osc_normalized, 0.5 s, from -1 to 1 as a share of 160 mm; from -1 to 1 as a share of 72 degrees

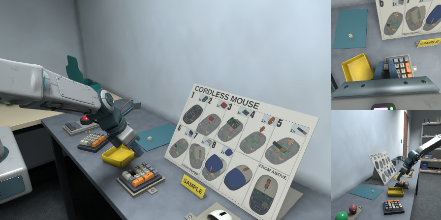R 480 -203 84, 52 -1 -86, -1 -100 0, 15. Camera 138 -791 505, 57 73 -38, 79 -62 -1

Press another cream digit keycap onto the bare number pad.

[-0.210, -0.107, -0.130, 0.000, -0.003, 0.030, 0.75]
